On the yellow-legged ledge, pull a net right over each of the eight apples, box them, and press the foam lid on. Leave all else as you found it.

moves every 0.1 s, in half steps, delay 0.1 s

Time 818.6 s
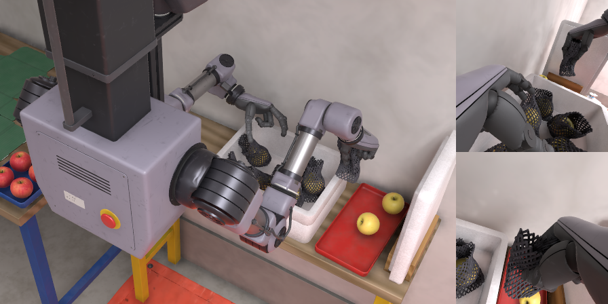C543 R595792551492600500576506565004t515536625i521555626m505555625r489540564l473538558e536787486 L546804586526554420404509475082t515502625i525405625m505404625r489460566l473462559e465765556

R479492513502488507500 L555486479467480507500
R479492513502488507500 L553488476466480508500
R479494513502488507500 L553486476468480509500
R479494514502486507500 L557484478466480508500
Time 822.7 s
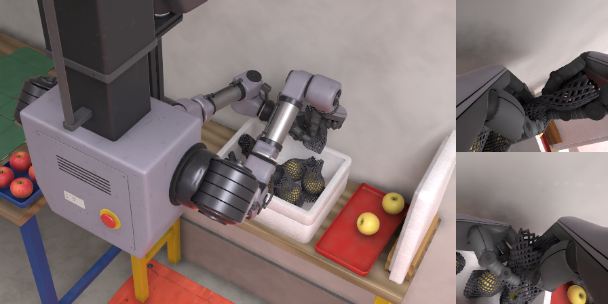C543 R576788574481598501561512578004t515536625i521555626m505555625r489540564l473538558e525778502 L574795575548512413417475451010t515467624i521443625m505442624r489460565l473462558e475759550

Lt500498500r500500497
Li500502500m500501500r500499498l500499498
Lm500501500
Li500501500
Rt500497501i500503501m500504501r500500501 Lt500501500r500500501l500500501
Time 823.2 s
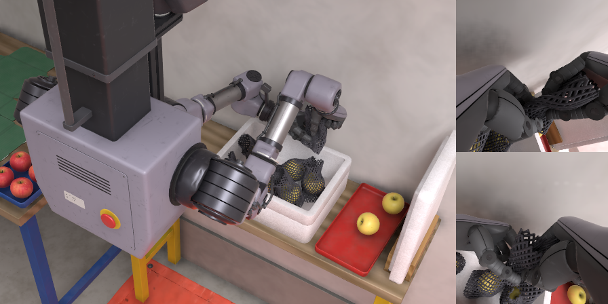C543 R576788574481598501561512578004t515536625i521555626m505555625r489540564l473538558e525778502 L574795575548512413417475451005t515465624i521446625m505445625r489459561l473461555e475759550

Rt500479503i502522504m500523504l500499501 Lr500500502l500501502
Rt500459500i504543501m500540502r500500501
Rt500458497i504544497m500539500r500500501l500500501 Lr500500502
Ri503531494m500529496l500500501 Ll500500501
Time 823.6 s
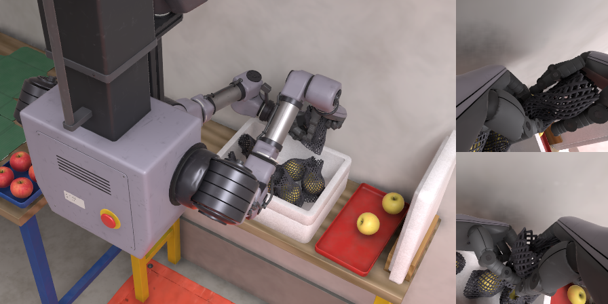C543 R576788574481598501561511578078t515500626i525594628m505592629r489540565l473537559e525778502 L574795575548512413417475451006t515466624i521446625m505445625r489459563l473462557e475759550

Ri501512497
hold
hold
hold
Lr500501501
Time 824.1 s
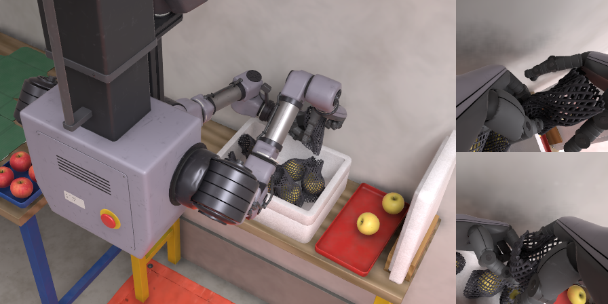C543 R576788574481598501561512578096t515489623i526606624m505606625r489540566l473537560e525778502 L574795575548512413417475451006t515466624i521446625m505445625r489460565l473462558e475759550

hold
Ll500500501
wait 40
R504482499
R512452495
R517428493
